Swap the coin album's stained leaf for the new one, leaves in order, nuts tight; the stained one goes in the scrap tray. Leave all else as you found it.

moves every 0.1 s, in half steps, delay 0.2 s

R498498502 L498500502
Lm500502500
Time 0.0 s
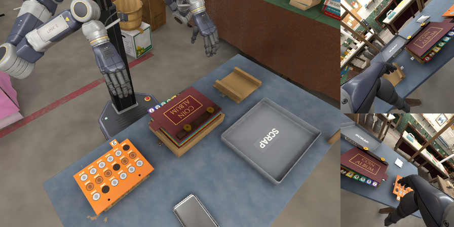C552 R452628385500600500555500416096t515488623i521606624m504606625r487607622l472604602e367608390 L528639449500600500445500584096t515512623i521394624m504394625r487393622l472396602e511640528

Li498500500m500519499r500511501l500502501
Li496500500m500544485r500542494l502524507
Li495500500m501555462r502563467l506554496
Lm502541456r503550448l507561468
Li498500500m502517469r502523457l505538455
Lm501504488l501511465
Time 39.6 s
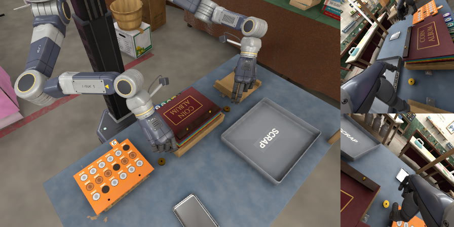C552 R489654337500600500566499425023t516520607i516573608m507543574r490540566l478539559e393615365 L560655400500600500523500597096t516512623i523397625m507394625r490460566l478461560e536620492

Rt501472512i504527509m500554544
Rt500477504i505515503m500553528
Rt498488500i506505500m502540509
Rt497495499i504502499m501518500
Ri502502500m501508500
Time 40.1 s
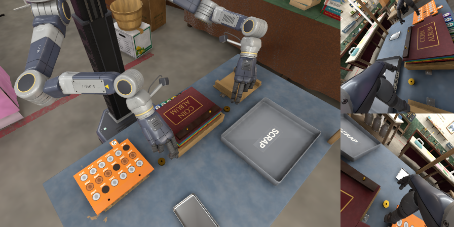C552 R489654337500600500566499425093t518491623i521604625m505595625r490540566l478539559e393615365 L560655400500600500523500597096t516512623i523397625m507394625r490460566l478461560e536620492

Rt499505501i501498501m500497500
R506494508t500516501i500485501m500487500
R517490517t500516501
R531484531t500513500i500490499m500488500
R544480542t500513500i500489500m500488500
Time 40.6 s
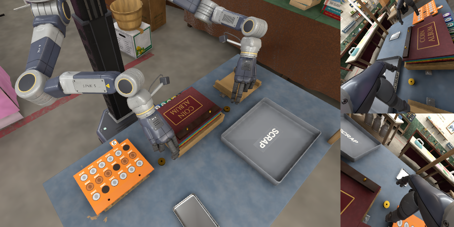C552 R490653338500600500566499425082t515499624i524594626m506597625r490540566l478539559e394615365 L560655400501600500523500597096t516512623i523397625m507394625r490460566l478461560e536620492

R550478548t500514500i500487500m500488500e556482501
R552480550t500513500i500487500m500488500e558478503
R550486548t500503500i500494500m500489500
R548492546500502500500t500502500i500495500m500495500 L496498502
R546498544t500502500m500496500
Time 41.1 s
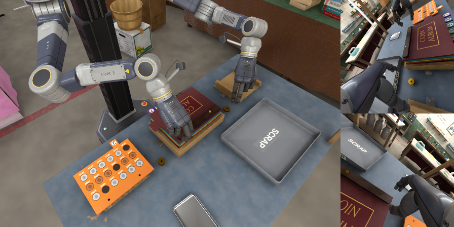C552 R503648349500600500566500425044t515519624i524576625m506578625r490540566l478539559e406611365 L560655400500600500523500597096t516512623i523397625m507394625r490460566l478461560e536620492

R546502544500500500500i500497500
R546502542t500503500m500497500r500501499e551492518
R542504542t500501500m500499500r500501500e547490518
R532510533
R517514519
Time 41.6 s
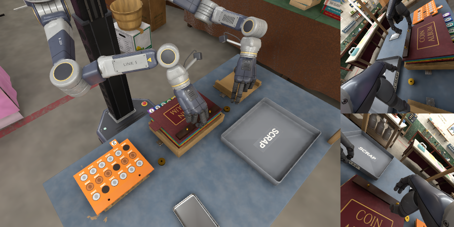C552 R517648361500600500566500425036t515521624i524572625m506572625r490540566l478539559e420609369 L560655400500600500523500597096t516512623i523397625m507394625r490460566l478461560e536621492

R504520508
R500522502
R498524500
R496522500
R496518500
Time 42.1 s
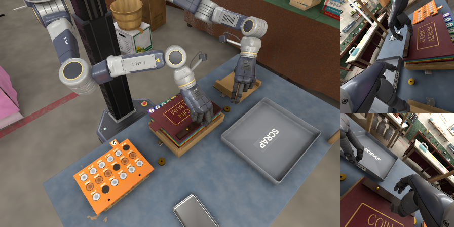C552 R521654365500600500566500425036t515521624i524572625m506572625r490541566l478539559e425610372 L560655400500600500523500597096t516512623i523397625m507394625r490460566l478461560e536621492

R498512500
R498506500
hold
hold
Rt500502500i500498500m500499500
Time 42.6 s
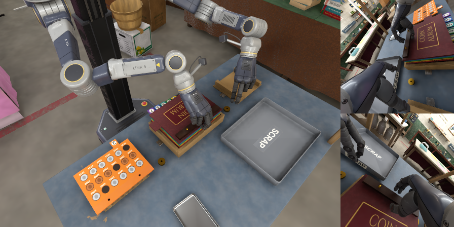C552 R521658365500600500566500425036t515521624i524572625m506572625r490541566l478539559e425613373 L560655400500600500523500597096t516512623i523397625m507394625r490460566l478461560e536621492

Rt500505500i500495500m500495500
hold
Rt500505500i500495500m500495500
Rt500504500i500495500m500495500
Rt500504500i500495500m500495500
Rt500505500i500495500m500495500
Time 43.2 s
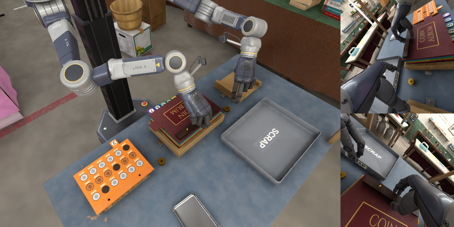C552 R521658365500600500566500425025t515527624i524566625m506566625r490541566l478539559e425613373 L560655400500600500523500597096t516512623i523397625m507394625r490460566l478461560e536621492

Rt500502499i500499499m500499499
Rt500509497i499497498m500497498r500500498l501500499
Rt501515495i499494498m500495497r500500497l501500497
Rt501516495i499493498m500493497
Ri499492498r500500497l501500497
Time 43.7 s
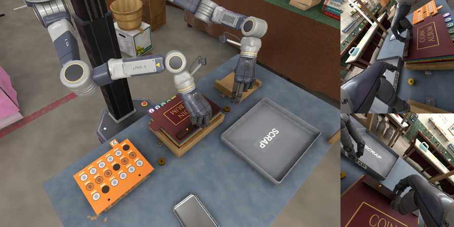C552 R521658365500600500566500425020t515529624i524564625m506564625r490541565l479539559e425613373 L560655400500600500523500597096t516512623i523397625m507394625r490460566l478461560e536621492

Rt501514496r500500497
R498492502l500500498
R498486502r500500497l500500498
R498474500
R496466500r500500497l500501498
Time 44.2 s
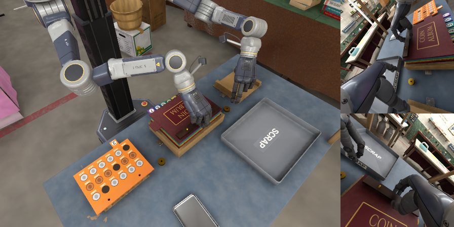C552 R521657365500600500566500425019t515530624i524564625m506564625r491540561l479539555e425613373 L560655400500600500523500597096t516512623i523397625m507394625r490460566l478461560e536621492

R492464494e500478492
R485466485
R470476461r499501499l500501498
R453486438
R440494423
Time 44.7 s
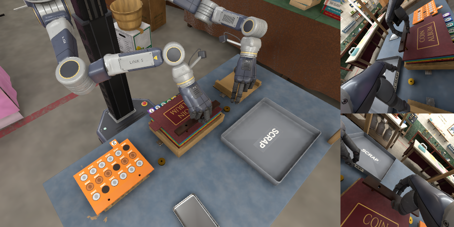C552 R519649362500600500566500425019t515530624i524564625m506564625r491540558l479540552e424608371 L560655400500600500523500597096t516512623i523397625m507394625r490460566l478461560e536621492

R436498417r500501499e441502479
R436502415e443500483
R436506415e445506489
R436508415r500502499l500501500e452508492
R436510415e456506494
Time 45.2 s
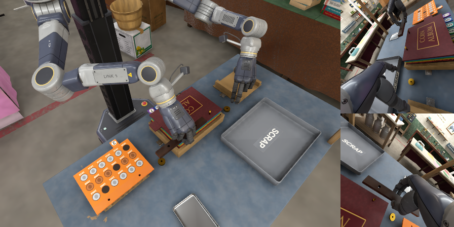C552 R503648340500600500566500425019t515530624i524564625m506564625r490542556l478541551e409609365 L560655400500600500523500597096t516512623i523397625m507394625r490460566l478461560e536621492

R436508415e462506496
R436508415e468500496
R438512419
R442518423
R449540432
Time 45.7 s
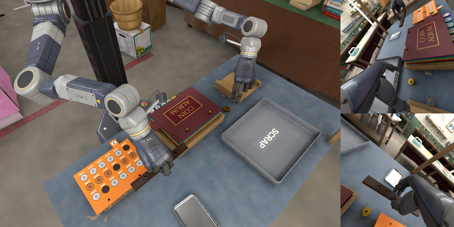C552 R486651316500600500566500425019t515530624i524564625m506564625r490544556l478542551e396611364 L560655400500600500523500597096t516512623i523397625m507394625r490460566l478461560e536621492

R457562444
R466578456
R472582461
R479570473e514518507
R485552487
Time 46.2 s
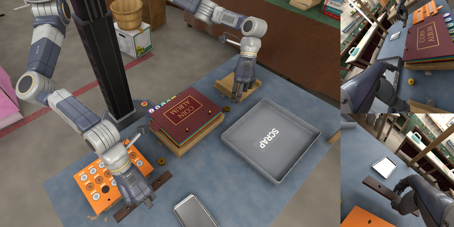C552 R474667299500600500566500425019t515530624i524564625m506564625r490544556l478542551e393616365 L560655400501600500523500597096t516512623i523397625m507394625r490460566l478461560e536621492

R494530496
R498518502
R498508502
hold
hold
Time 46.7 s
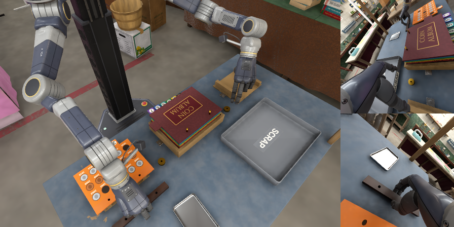C552 R471678296500600500566500425019t515530624i524564625m506564625r490544556l478542551e395620367 L560655400501600500523500597096t516512623i523397625m507394625r490460566l478461560e536621492

Rt502513497 L500496504t500498501i500499500m500501500
Rt501506499i500496499m500497499 L508482510t499485502i500508500m500509500
Rt500500499i500501500m500501500 L521462517t499483501i500511500m500512500
Rt500499500i500502500m500502500 L535436528i500511500m500512500
R500492502502500500500t500498500i500503500m500503500 L546418536t500490500i500510500m500512500
R498470502506506498500t500497500i500504500m500504500 L550410540t500486500i500511500m500512500
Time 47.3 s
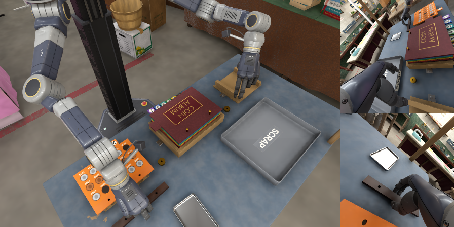C552 R471678296500600500566500425022t515528624i524565625m506565625r490544556l478542551e395620367 L563649402501600500523500597077t515497625i523407626m506404625r490460566l478461560e537619493

R498444502512512497500t500494500i500507500m500507500r500498502l500499502 L550410540t500485500i500510500m500512500
R496426502518518495500r500499504l500499503 L550410540t500488500i500511500m500512500e516430493
R496420506522520493500t500496500r500498507l501498506 L548412538t500491500i500512500m500512500e512428489
R493440516524522493500r500500504l500499503 L537430530t500492500i500512500m500512500e506440490
R491464526526524493500i500501500r500500502l501498503 L523452521t500492500i500508500m500512500
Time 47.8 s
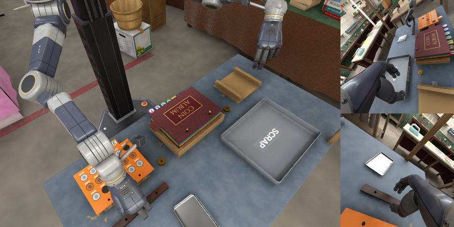C552 R471666296504599510558506419035t515522624i524572625m506572625r490542559l478541553e395615365 L578625412500600500523500597042t515479624i523423626m506422625r490460566l478461560e542604493

R489480531528526493500r500500502l501499503 L513476511500500500500t501497499i500503499m500502499l501500499
R490484533528526493500l501499503 Lt500499500i500504500m500503500l501500500
R488486535526526493500r500500502 Lt500499500i500503500m500502500
R488486535526526493500r500500502l500500501 Lt501493498i500505499m500505499r500500498l500499499
R488488535528524493500r500499501e488498501 Lt500499500i500502500m500501500r500500501l500499500
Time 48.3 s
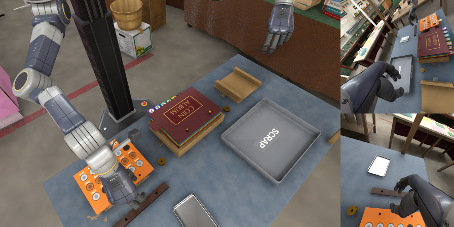C552 R470657304516593532538524411037t515521624i524573625m506573625r490541564l479539559e393612364 L583616416500600500524500597024t515472624i523434626m506433625r490460566l479461559e543594492

R488488535528524493500r500499501 Lt500495499i500503499m500502499r500500499l500500499
R488486535526526493500r500499501 Lt499502501i500499500m500500501r500500501l500501501
R488488537526526493500 Lt500498500i500501500m500502500l500501500
R488486537526524493500 Lt500502501i500498501m500499501l500500501
R488486535528524493500
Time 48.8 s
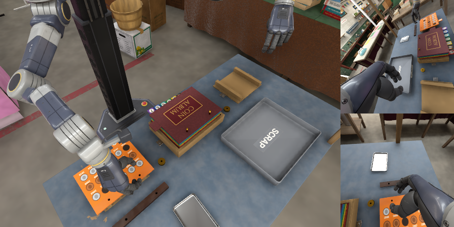C552 R467653314532581548518545412037t515521624i524573625m506573625r490540566l479539559e388613365 L583616416500600500524500597016t515468624i523438625m506437625r490460566l478461559e543594492

R490488535528524493500 Lm500499500
R490488535526524493500 Lt500501500
R491490528520520493500
R491494518514512495500
R495496512508506498500
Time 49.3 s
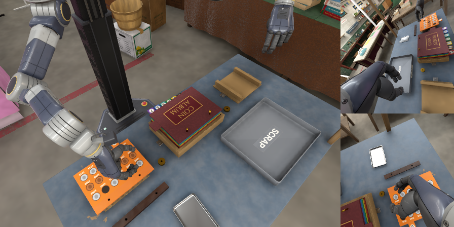C552 R465650324550566557503564423037t515521624i524573625m506573625r490540566l479539559e382618367 L583616416500600500524500597019t515470624i523436626m506436625r490460566l478461560e543594492

L498498502
hold
R500498500
hold
Rt500503500i500496500m500497500
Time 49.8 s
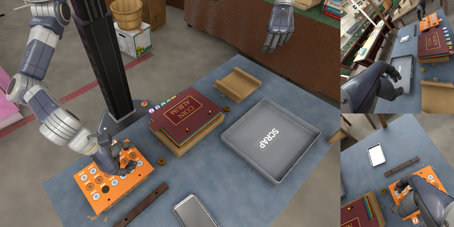C552 R465649325553562557500568427037t515521624i524573625m506573625r490540566l479539559e381620368 L583616416500600500524500597019t515470624i523436626m506436625r490460566l478461560e543594492

R498502510504504500500t500504500m500496500
R499506518510510498500i500495500m500496500
R497510528516516495500t500503500i500495500m500496500e486518511
R498514536522522493500t500503500i500495500m500496500
R500516540526524493500t500503500i500496500m500496500
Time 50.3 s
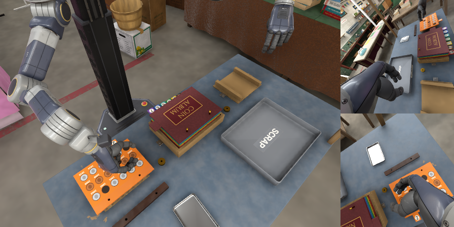C552 R465650328557558558498571430029t515524624i524569625m506569625r490540566l479539559e380621369 L583616416500600500524500597019t515470624i523436626m506436625r490460566l478461560e543594492

R500514542526524493500t500503500
R500514542526524493500t500501500i499500500m500501500
R498516542526524493500t500503500i499498500m500498500
R498516542526524493500t499502500i500499500m500499500
R500516542526524493500t500504499i500498499m500498499
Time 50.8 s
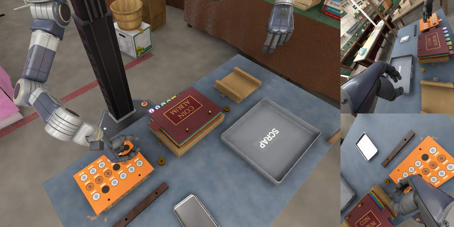C552 R466654338574540554489586451022t516528624i523564625m506565625r490540566l479539559e376631375 L583616416500600500524500597019t515470624i523436626m506436625r490460566l478461560e543594492

R500516544524524493500t500501500i500501500m500500501
R500516544524524493500e488538541
R500516542526524493500t500499501m500500501e488536543
R500516542526524491500
R502516542524522493500
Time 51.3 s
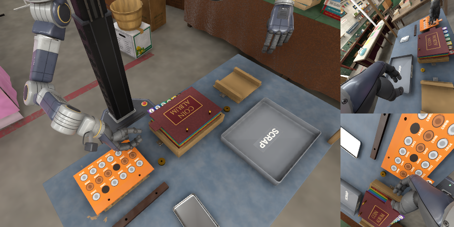C552 R467658349588523542486596476018t515530624i523564625m506564626r490540566l479539559e372643386 L583616416500600500524500597019t515470624i523436626m506436625r490460566l478461560e543594492

R508514542522520493500
R524510535516514495500
R537506526508508498500
R541502520
R539500514
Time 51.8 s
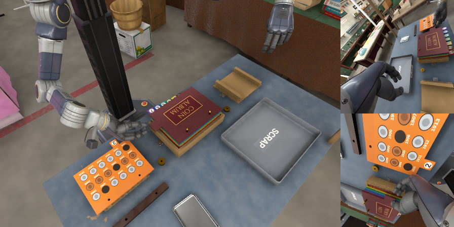C552 R471661359595511529490599497019t515530625i523564625m506564626r490540566l479539559e372652399 L583616416500600500524500597019t515470624i523436626m506436625r490460566l478461560e543594492

R528500509
R516500505
R506498504
hold
hold
